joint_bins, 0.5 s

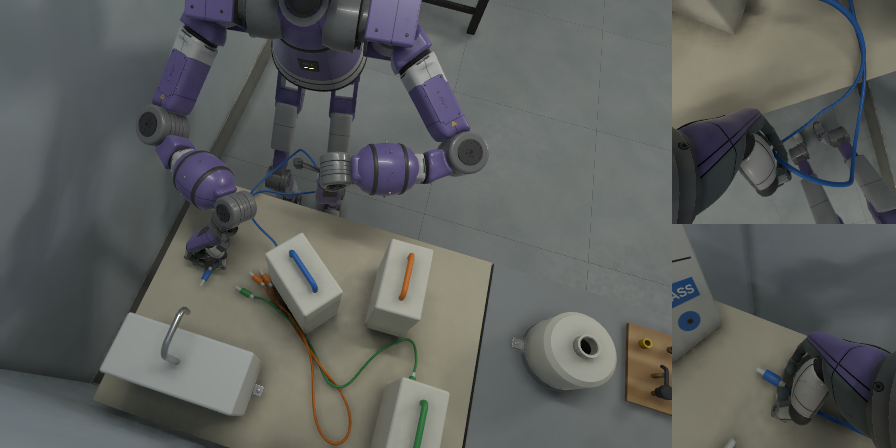R joints 77 25 -63 92 21 -108 150, 567 -150 791, 39 16 -91, -3 -98 -19, 12, tips 17 28 106, 17 66 108, 6 44 74, -10 40 66. L joints 85 45 -77 124 82 -93 86, 280 83 834, -80 -16 -57, -57 -7 82, 0, tips 17 -41 107, 19 -50 108, 7 -45 63, -10 -43 55. Torso joints 392. Base. Camera 864 159 1840, -41 -2 -91, -16 99 5

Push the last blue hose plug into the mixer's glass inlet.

129 127 122 121 129 136 129 33 128 128 128 128 128 128 128 128 128 128 128 128 128 128 128 127 128 128 127 1 128 128 128 128 128 128 128 128 128 128 128 128 129 128 128 128
